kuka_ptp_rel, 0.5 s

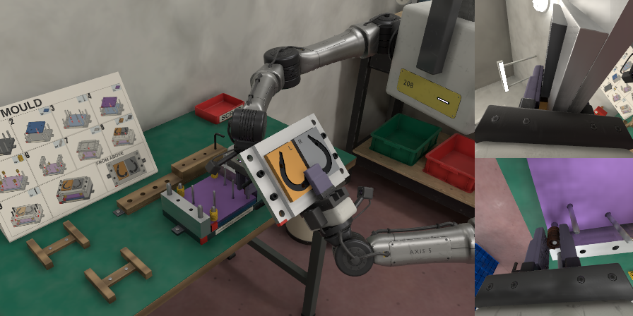R joints 83 6 -85 55 82 -89 33, 649 -21 81, 0 0 -100, 27 -96 0, 18. L joints 68 40 -81 72 44 67 -44, 643 192 247, 20 -68 71, 20 -68 -71, 30. Torso joints 268. Base. Camera 1096 728 754, -40 -72 -56, -88 48 1

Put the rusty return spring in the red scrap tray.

R: PTP_REL {A1 6.08, A2 3.03, A3 2.37, A4 4.62, A5 3.56, A6 -6.34, A7 1.61}
R: GRIP(0.0)
L: PTP_REL {A1 -0.06, A2 -0.02, A3 -0.15, A4 0.04, A5 0.11, A6 0.10, A7 -0.18}
L: GRIP(0.5)
SET_torso({t1 1.1})
